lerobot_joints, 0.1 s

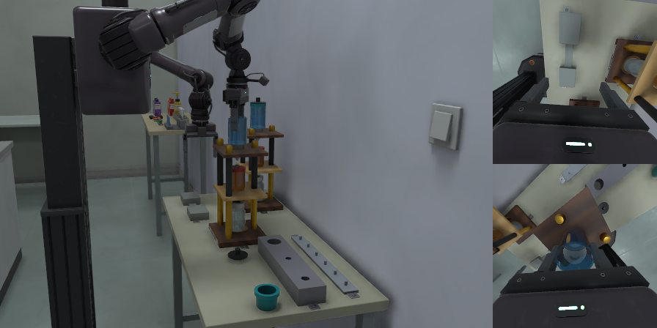R joints 117 2 -111 97 -67 24 35, 414 57 375, 0 -1 -100, -49 -87 1, 60. L joints 89 81 -113 120 -69 -12 37, 343 346 222, 0 0 -100, 100 1 0, 101. Torso joints 859. Base. Camera 55 -1368 602, 26 94 -23, 97 -26 1
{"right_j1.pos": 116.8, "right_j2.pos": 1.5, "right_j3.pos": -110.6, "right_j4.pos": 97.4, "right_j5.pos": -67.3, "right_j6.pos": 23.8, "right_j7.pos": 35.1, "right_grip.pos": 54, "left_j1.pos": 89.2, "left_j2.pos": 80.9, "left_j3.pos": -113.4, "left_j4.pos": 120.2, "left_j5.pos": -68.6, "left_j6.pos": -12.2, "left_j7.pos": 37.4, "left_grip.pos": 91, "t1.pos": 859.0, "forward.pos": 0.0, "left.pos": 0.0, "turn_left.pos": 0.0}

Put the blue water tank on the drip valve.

{"right_j1.pos": 116.7, "right_j2.pos": 1.6, "right_j3.pos": -110.6, "right_j4.pos": 97.6, "right_j5.pos": -67.2, "right_j6.pos": 23.8, "right_j7.pos": 35.1, "right_grip.pos": 66, "left_j1.pos": 89.2, "left_j2.pos": 81.0, "left_j3.pos": -113.4, "left_j4.pos": 120.3, "left_j5.pos": -68.5, "left_j6.pos": -12.3, "left_j7.pos": 37.4, "left_grip.pos": 91, "t1.pos": 859.6, "forward.pos": -0.2, "left.pos": -0.1, "turn_left.pos": 0.0}
